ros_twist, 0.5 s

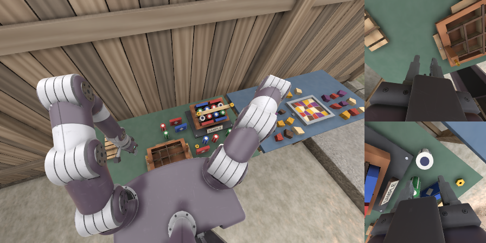R 313 -540 100, 0 0 -100, -72 -69 0, 57. L 333 172 165, -1 -1 -100, -59 -80 1, 26. Base. Camera 8 -23 906, 50 -16 -85, -31 -95 0

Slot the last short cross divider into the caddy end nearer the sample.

right_twist: {linear: {x: 0.000, y: 0.000, z: 0.000}, angular: {x: 0.00, y: 0.00, z: 0.00}}
right_gripper: {position: 0.057}
left_twist: {linear: {x: 0.109, y: 0.190, z: -0.082}, angular: {x: -0.02, y: 0.00, z: -0.87}}
left_gripper: {position: 0.026}
cmd_vel: {linear: {x: 0.000, y: 0.000}, angular: {z: 0.000}}
